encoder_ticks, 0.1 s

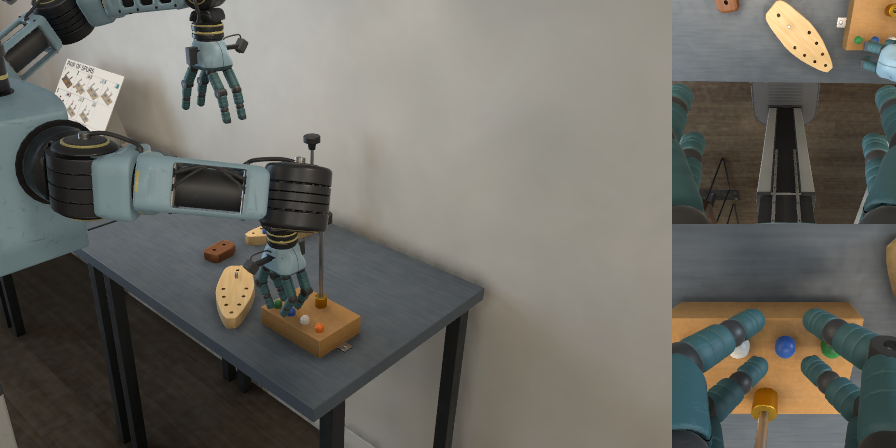R joints 85 50 -111 106 -101 67 148, 437 -211 79, 0 0 -100, -1 100 0, 23, tips 19 -20 131, 19 20 131, -19 20 131, -19 -19 131. L joints 120 13 -96 77 -61 98 -25, 460 10 423, 0 0 -100, 0 -100 0, 112, tips 19 66 131, 19 -66 131, -19 -66 131, -19 66 131. Torso joints 765. Base. Camera -271 -1000 764, 66 61 -44, 68 -73 1
3013,2621,782,3249,901,2809,3729,23,19,-20,131,19,20,131,-19,20,131,-19,-19,131,3418,2198,960,2929,1349,3162,1761,112,19,66,131,19,-66,131,-19,-66,131,-19,66,131,765,0,0,2048

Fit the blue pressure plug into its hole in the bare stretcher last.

3001,2612,779,3237,893,2799,3731,23,19,-20,132,19,20,132,-19,20,132,-19,-20,132,3418,2198,960,2928,1349,3162,1760,112,19,66,131,19,-66,131,-19,-66,131,-19,66,131,765,0,0,2048
